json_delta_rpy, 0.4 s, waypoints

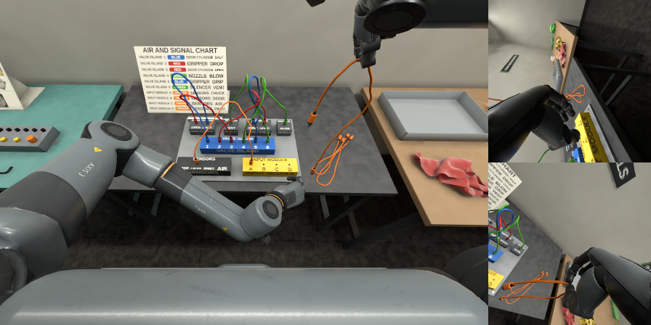R 471 -223 517, -8 -33 -94, 96 -27 1, 0, tips 18 36 108, 24 52 110, 6 45 63, -14 43 56. L 387 -133 137, 68 6 -73, -16 99 -6, 25, tips 17 -26 124, 25 -67 125, 6 -68 124, -14 -67 121. Base. Head 0 57. Camera 120 -1 714, 54 0 -84, 0 -100 0

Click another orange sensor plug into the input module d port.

{"right": {"position": {"x": -12.7, "y": 54.1, "z": -16.3}, "rotation": {"roll": 0.2, "pitch": 0.2, "yaw": 0.0}, "thumb": {"thumb_x": 0.0, "thumb_y": 6.8, "thumb_z": -2.7}, "index": {"index_x": -1.0, "index_y": -6.7, "index_z": -3.8}, "middle": {"middle_x": 0.0, "middle_y": -0.2, "middle_z": 0.6}, "ring": {"ring_x": 0.1, "ring_y": -0.1, "ring_z": 0.2}}, "left": {"position": {"x": -4.0, "y": -17.6, "z": -3.0}, "rotation": {"roll": -0.2, "pitch": 0.0, "yaw": -0.2}, "thumb": {"thumb_x": -0.4, "thumb_y": 0.3, "thumb_z": 0.2}, "index": {"index_x": -0.3, "index_y": -0.3, "index_z": 0.0}, "middle": {"middle_x": 0.0, "middle_y": -0.4, "middle_z": -0.5}, "ring": {"ring_x": -0.3, "ring_y": 0.1, "ring_z": 0.0}}}
